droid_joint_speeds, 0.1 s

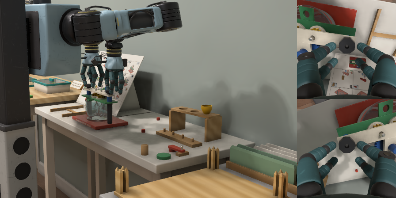R joints 98 23 -103 116 -87 76 -152, 353 -14 154, 0 3 -100, 43 90 2, 38, tips 18 -27 131, 19 28 131, -19 27 131, -19 -27 131. L joints 112 52 -119 122 -83 73 152, 394 180 155, -2 -2 -100, 6 100 -2, 39, tips 18 27 131, 19 -27 131, -19 -27 131, -19 27 131. Torso joints 717. Base. Camera -755 -1329 430, 69 70 -18, 71 -70 0

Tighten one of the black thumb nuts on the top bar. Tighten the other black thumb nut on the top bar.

[0.00, 0.00, 0.00, 0.00, 0.00, 0.00, 0.00, 0.78, 0.000, 0.000, 0.000, 0.000, -0.050, 0.000, 0.000, -0.050, 0.000, 0.000, 0.000, 0.000, 0.00, 0.00, 0.00, 0.00, 0.00, 0.00, 0.00, 0.80, 0.000, -0.050, 0.000, 0.000, 0.040, 0.000, 0.000, 0.000, 0.000, 0.000, -0.040, 0.000, 0.000, 0.000, 0.000, 0.00]
